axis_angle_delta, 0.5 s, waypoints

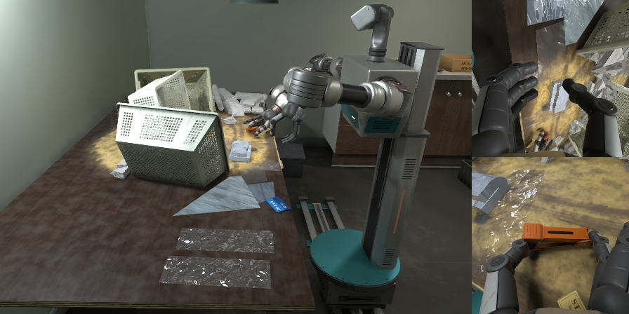R 506 -337 780, 71 41 -57, 44 -89 -10, 82, tips 0 -35 149, 23 101 131, 0 64 150, -23 102 130. L 428 114 922, 47 0 -88, 88 0 47, 36, tips 0 27 144, 23 -26 147, 0 -26 147, -23 -26 147. Base. Camera 586 1458 1429, 1 -91 -41, -100 -1 1

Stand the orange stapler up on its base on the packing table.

right position: 0.0 0.0 -0.4; rotation: 0.54 0.78 -0.32 0.3; gripper: 6.6; thumb: 0.0 1.8 -0.7; index: 0.0 0.4 -0.4; middle: 0.0 -1.8 0.2; ring: 0.0 0.6 -0.6
left position: 0.0 0.0 0.0; gripper: 3.6; thumb: 0.0 0.0 0.0; index: 0.0 0.0 0.0; middle: 0.0 0.0 0.0; ring: 0.0 0.0 0.0
